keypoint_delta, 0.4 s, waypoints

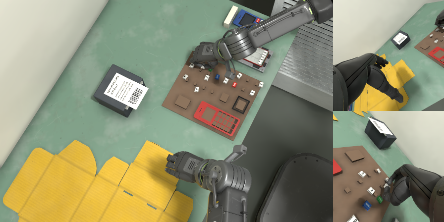R 6 1173 513, -3 100 1, -96 -3 27, 1, tips 15 29 90, 15 48 91, 5 37 58, -8 35 51, -18 34 46. L -30 999 168, 0 100 0, 88 0 -48, 81, tips 13 10 103, 18 -89 104, 3 -90 105, -11 -90 102, -24 -88 86. Camera 2010, -9 95 30, 100 9 0

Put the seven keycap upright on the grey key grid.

R604487515520497497530500499t500503499i500499499m500500500r500500500l500500501 L500500500
